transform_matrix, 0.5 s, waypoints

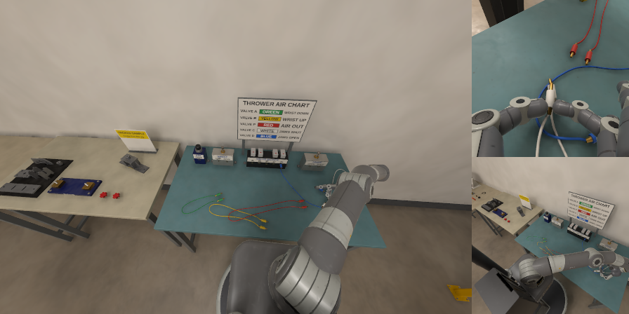R 490 -354 37, -32 63 -71, 79 59 16, 6, tips 0 -16 159, 30 105 172, 0 13 161, -30 101 173. Base. Head 6 49. Camera 18 165 916, 66 7 -75, 10 -99 0
matrix: -0.519 0.793 -0.318 0.490 0.512 0.587 0.627 -0.354 0.684 0.163 -0.711 0.037; gripper: 0.006; thumb: 0.000 -0.016 0.159; index: 0.030 0.105 0.172; middle: 0.000 0.013 0.161; ring: -0.030 0.101 0.173
base: 0.000 0.000 0.000
head: 0.102 0.851

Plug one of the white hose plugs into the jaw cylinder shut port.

matrix: -0.356 0.932 -0.061 0.518 0.643 0.292 0.708 -0.353 0.678 0.213 -0.703 0.066; gripper: 0.000; thumb: 0.000 0.004 0.145; index: 0.030 0.098 0.175; middle: 0.000 -0.019 0.137; ring: -0.030 0.095 0.177
head: 0.100 0.851
